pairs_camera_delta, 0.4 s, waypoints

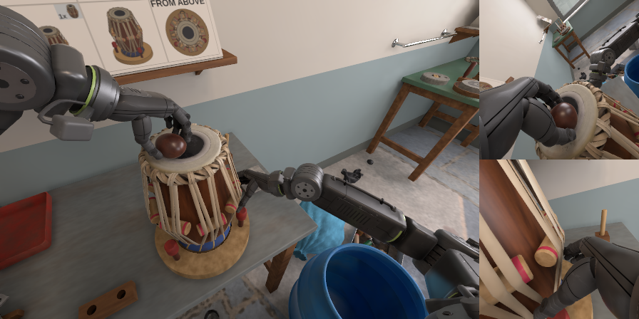R -21 94 549, -76 63 17, -37 -63 68, 81, tips 13 -11 103, 18 89 104, 3 90 105, -10 90 102, -24 88 86. L -116 -26 346, 10 65 75, -70 58 -41, 42, tips 13 -13 105, 18 -66 106, 3 -67 105, -11 -61 102, -23 -61 92. Base. Head -14 43. Camera 1291, 0 -73 -68

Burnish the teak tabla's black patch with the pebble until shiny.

R: position x=+0 y=+0 z=+0 thumb thumb_x=+0 thumb_y=+0 thumb_z=+0 index index_x=+0 index_y=+0 index_z=+0 middle middle_x=+0 middle_y=-1 middle_z=+0 little little_x=+1 little_y=-1 little_z=+0 | L: position x=+42 y=-27 z=+34 rotation rx=-0.5 ry=-0.1 rz=+0.3 grip=-15 thumb thumb_x=+2 thumb_y=-33 thumb_z=-10 index index_x=-1 index_y=+19 index_z=-4 middle middle_x=+1 middle_y=+12 middle_z=-2 ring ring_x=+1 ring_y=+4 ring_z=-1 little little_x=+0 little_y=+0 little_z=+0 | base forward=+0 left=+0 turn_left=+0.0
